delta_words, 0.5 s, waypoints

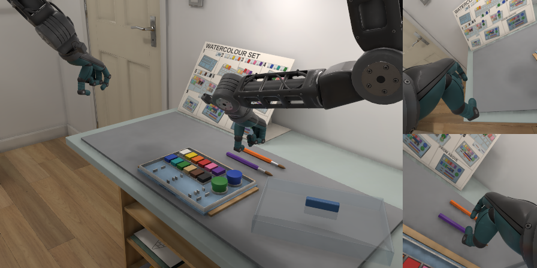R 141 450 911, 0 100 0, 71 -1 70, 12, tips 17 28 106, 18 66 108, 6 44 74, -10 40 66. L -308 331 1025, 0 100 0, -45 0 -89, 31, tips 16 -15 107, 16 -79 108, 6 -43 74, -10 -40 66. Base. Camera 507, 1 41 91, 100 -3 0

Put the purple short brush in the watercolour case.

R right 1 down 51 away 2 cw 2 open 1t500501500i500500499m500499500r500500500 L right 0 open 1t500500500i500500500m500500500r500500500 B500500500
